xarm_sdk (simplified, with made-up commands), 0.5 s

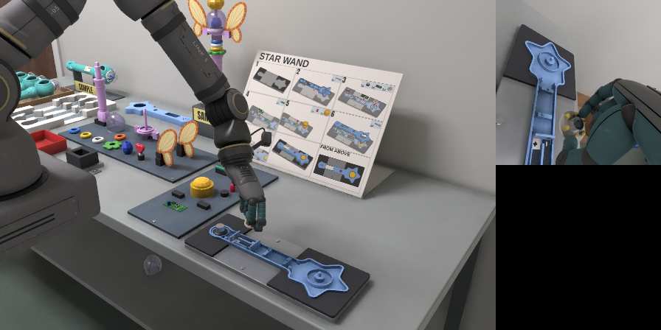R 353 -288 63, 0 1 -100, -54 -84 -1, 16, tips 14 20 90, 14 60 91, 5 37 56. Base. Camera -223 -732 527, 71 56 -43, 62 -79 0
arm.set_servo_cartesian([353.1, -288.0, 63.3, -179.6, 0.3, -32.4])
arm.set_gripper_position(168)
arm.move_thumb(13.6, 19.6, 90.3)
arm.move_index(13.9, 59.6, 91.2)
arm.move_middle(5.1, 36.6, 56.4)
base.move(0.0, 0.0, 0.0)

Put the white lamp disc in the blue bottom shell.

arm.set_servo_cartesian([359.0, -409.5, 44.5, -179.9, -0.2, -30.8])
arm.set_gripper_position(10)
arm.move_thumb(13.6, 23.1, 89.4)
arm.move_index(14.4, 56.2, 90.2)
arm.move_middle(5.1, 37.6, 54.9)
base.move(0.0, 0.1, 0.0)
